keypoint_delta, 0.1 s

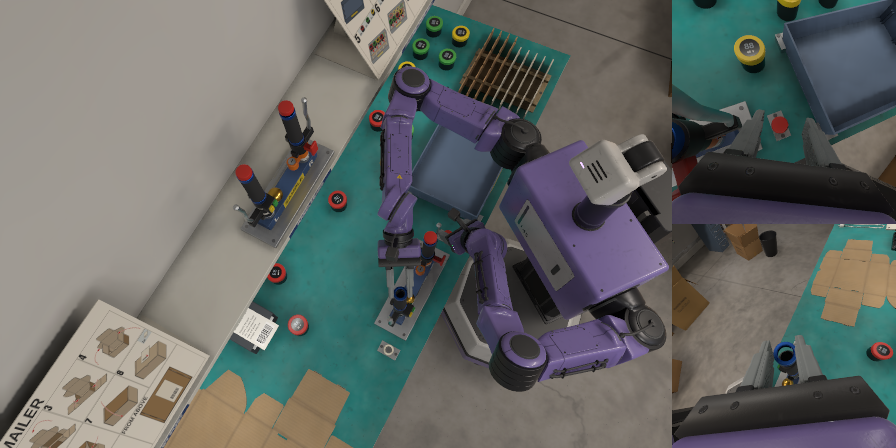R 23 1269 288, 1 64 -77, -100 0 -1, 32. L 177 1464 502, -28 82 50, 87 -1 50, 54. Base. Camera 1556, -9 94 34, 99 10 0

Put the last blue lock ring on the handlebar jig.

R500500500469500499533500500 L499506501499500500500500498 B500500500
